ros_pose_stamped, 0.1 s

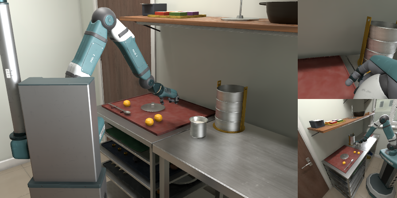R 426 -400 123, 58 0 -82, 4 -100 3, 36, tips 15 12 124, 15 82 125, 6 43 75. Base. Camera -1042 -351 636, 95 4 -32, 4 -100 -2
pose: {position: {x: 0.4263, y: -0.3995, z: 0.1225}, orientation: {x: 0.952, y: 0.024, z: 0.304, w: 0.010}}
gripper: {position: 0.0362}
thumb: {thumb_x: 0.0152, thumb_y: 0.0116, thumb_z: 0.1244}
index: {index_x: 0.0153, index_y: 0.0821, index_z: 0.1252}
middle: {middle_x: 0.0062, middle_y: 0.0434, middle_z: 0.0747}
base: {forward: 0.0000, left: 0.0000, turn_left: 0.000}

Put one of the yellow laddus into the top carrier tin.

pose: {position: {x: 0.4321, y: -0.3632, z: 0.0972}, orientation: {x: 0.944, y: 0.025, z: 0.330, w: 0.001}}
gripper: {position: 0.0366}
thumb: {thumb_x: 0.0154, thumb_y: 0.0112, thumb_z: 0.1244}
index: {index_x: 0.0154, index_y: 0.0821, index_z: 0.1252}
middle: {middle_x: 0.0062, middle_y: 0.0435, middle_z: 0.0749}
